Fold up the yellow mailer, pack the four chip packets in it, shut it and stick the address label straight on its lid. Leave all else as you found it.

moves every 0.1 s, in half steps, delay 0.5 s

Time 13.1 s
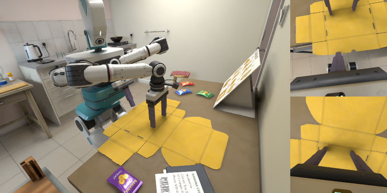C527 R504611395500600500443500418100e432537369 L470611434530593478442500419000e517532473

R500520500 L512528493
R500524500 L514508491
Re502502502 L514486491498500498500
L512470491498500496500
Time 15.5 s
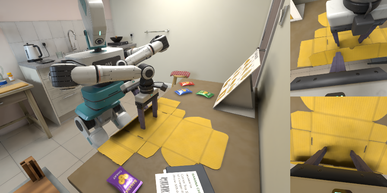C527 R495613395501600500442500419100e427536365 L492605416545583467441500419000e521529480

hold
hold
hold
R500522500 L502492504
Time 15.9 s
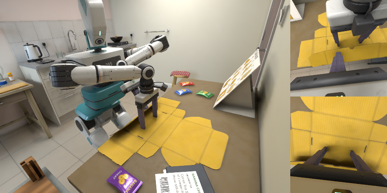C527 R495613395500600500442500419100e427536365 L492605416545583467441500419000e521530480

R500518500 L497480516
R498512500 L498466532498500506500
R498506500 L504454548499500516500
R498502500 L521450557497500528500
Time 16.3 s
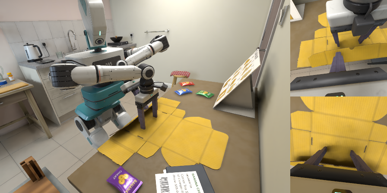C527 R495613395500600500442500419100e427536365 L492605416545583467441500419000e521530480

R494496504 L535450558496502536540e554512653
R483494515500500500500 L547456550496514532540e540526658
R471494524 L550460533493526520540
R464498530 L555466519492538508540
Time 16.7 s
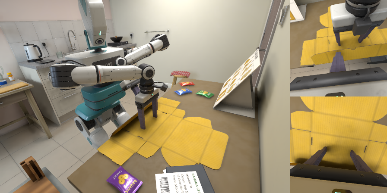C527 R495613395500600500441500419100e427536365 L491600421542584466441497419000e524527488

R458502534 L559468509492546500540
R456502534 L558470505490550499540
R460502532 L558470505490550499534
R463502528 L558470505490550497500
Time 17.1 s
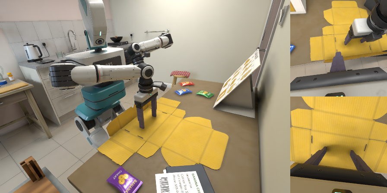C527 R491612398500600500441500419100e425534364 L501588433517590459436479427000e534532521

R467502524 L558472505490550497500
R469502522500498502500 L556474503490550497500
R467504522 L550480501490550497500
R467504522502498502500 L538496494490550497500
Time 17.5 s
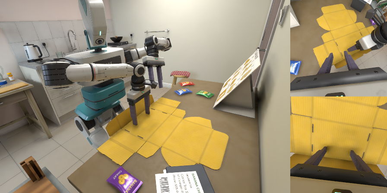C527 R483612405500600500441500419100e422533362 L512582435501587450416474452065e533541539

R471504520502498502500 L525512489490550497500
R479506513500498500500 L517524483490550497500e510514463
R486510509500498500500 L515528481490550497500
R492514506 L513530483490548497500
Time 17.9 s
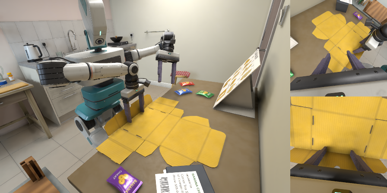C527 R475613411500600499442500418100e420532362 L526575436480582447404473494070e533545542

R494518504 L513526483490542497500
R496520502 L509518489494530496500
R498518500 L504510494498518498500
R500518500
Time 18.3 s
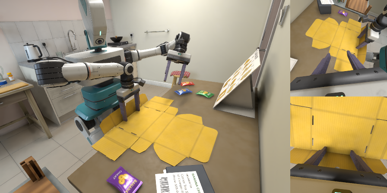C527 R470613414501600500443500418100e418531361 L531579432461579452409475533070e535549533

R500516500
R500512502
R500510500
hold
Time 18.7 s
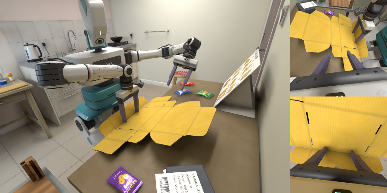C527 R469617414500600500443500418100e419533361 L533583430452577458419479554070e536551524

hold
hold
L489506491503500510500
L477514479507498524500
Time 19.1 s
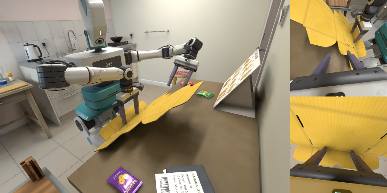C527 R469620415500600500443500418100e420535361 L533583430451577459420479555070e537551524

L462522466512496533500
L452524460510494540500
L444524463504492534500
L440524467497490526500
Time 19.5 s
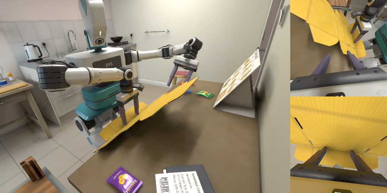C527 R469620415500600500443500418100e420535361 L533583430451577459420478555070e537552523

L438522471493490518500
L441522473491490515500
L453520478493492512500
L467514486495494510460e499512512
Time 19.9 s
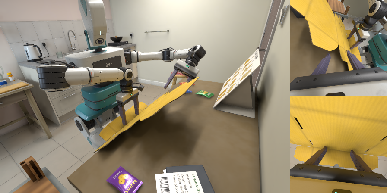C527 R469620415500600500443500418100e420535361 L524588422433564462427454550070e536558515

L482506493496496504460e500502508
L494502498498500500460
L500500500500500500460
L502500500500500500460
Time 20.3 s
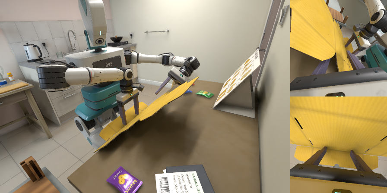C527 R469620415500600500443500418100e420535361 L509594415428552453430446547070e536566518

L500500500500500500476
hold
hold
hold
